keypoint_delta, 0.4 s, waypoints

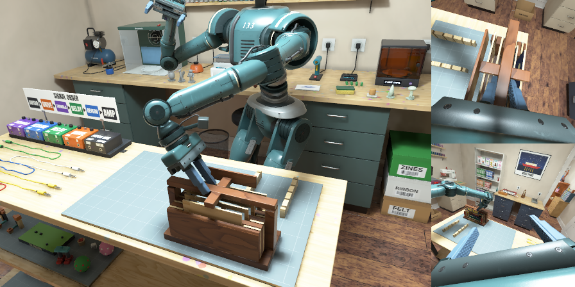R -197 100 1227, -13 23 -97, -91 -41 3, 110. L -45 434 628, 51 83 -24, -42 0 -91, 26. Base. Camera 1402, -3 46 89, 100 6 0

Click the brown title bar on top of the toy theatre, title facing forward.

R499500500501500500501500499 L499507499513499525491499479 B500500500
